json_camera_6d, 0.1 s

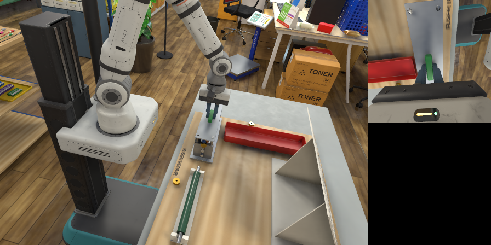R 108 -30 997, -7 77 63, -97 -21 15, 16. Base. Camera 733, 7 -77 -63
{"arm": {"position": [0.108, -0.030, 0.997], "rotation": [-0.243, 0.600, -0.762, -0.968, -0.206, 0.147], "gripper": 0.016}, "base": [0.000, 0.000, 0.000]}

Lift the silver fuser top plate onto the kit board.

{"arm": {"position": [0.109, -0.034, 0.993], "rotation": [-0.243, 0.600, -0.762, -0.968, -0.205, 0.148], "gripper": 0.000}, "base": [0.000, 0.000, 0.000]}
